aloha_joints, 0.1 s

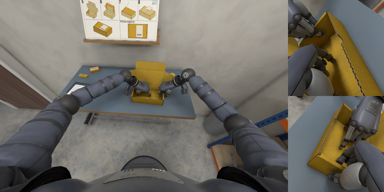R joints 44 33 -43 86 77 -76 -48, 548 -136 889, 0 -1 -100, 18 98 0, 0, tips 16 41 124, 16 61 123, 6 46 63, -10 43 56, -22 42 51. L joints 61 21 -73 73 87 -57 -57, 575 1 867, 17 -2 -99, 8 100 0, 53, tips 15 0 125, 15 -92 126, 6 -44 72, -9 -41 63, -21 -40 58. Torso joints 728. Base. Head 0 52. Camera 124 0 1433, 62 0 -79, 0 -100 0
[1.071, 0.371, -1.274, 1.278, 1.524, -0.992, -1.001, 0.56, 0.015, 0.000, 0.125, 0.015, -0.092, 0.126, 0.006, -0.044, 0.072, -0.009, -0.041, 0.063, -0.021, -0.040, 0.058, 0.768, 0.574, -0.746, 1.496, 1.350, -1.326, -0.831, 0.00, 0.016, 0.041, 0.124, 0.016, 0.061, 0.123, 0.006, 0.046, 0.063, -0.010, 0.043, 0.056, -0.022, 0.042, 0.051, 0.728, 0.000, 0.000, 0.000, 0.000, 0.906]

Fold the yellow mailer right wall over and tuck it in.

[1.062, 0.347, -1.267, 1.217, 1.538, -0.989, -1.050, 0.40, 0.015, -0.008, 0.125, 0.015, -0.086, 0.126, 0.006, -0.044, 0.070, -0.010, -0.041, 0.061, -0.021, -0.040, 0.056, 0.781, 0.559, -0.747, 1.448, 1.354, -1.324, -0.857, 0.00, 0.018, 0.059, 0.116, 0.018, 0.054, 0.120, 0.006, 0.045, 0.063, -0.010, 0.043, 0.056, -0.022, 0.042, 0.051, 0.728, 0.000, 0.000, 0.000, 0.001, 0.906]
